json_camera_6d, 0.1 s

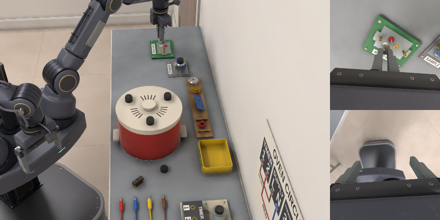R -362 138 1301, 0 74 68, -63 53 -57, 110. L -20 -335 1989, 0 73 68, 51 59 -63, 9. Base. Camera 1164, 0 -74 -68
{"right": {"position": [-0.362, 0.138, 1.301], "rotation": [0.779, 0.425, -0.461, -0.627, 0.527, -0.574], "gripper": 0.110}, "left": {"position": [-0.020, -0.335, 1.989], "rotation": [0.863, -0.340, 0.373, 0.505, 0.587, -0.633], "gripper": 0.009}, "base": [0.000, 0.000, 0.000]}

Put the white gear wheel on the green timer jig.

{"right": {"position": [-0.362, 0.138, 1.301], "rotation": [0.779, 0.424, -0.461, -0.627, 0.527, -0.574], "gripper": 0.110}, "left": {"position": [-0.020, -0.333, 1.992], "rotation": [0.863, -0.340, 0.374, 0.505, 0.587, -0.633], "gripper": 0.007}, "base": [0.000, 0.000, 0.000]}
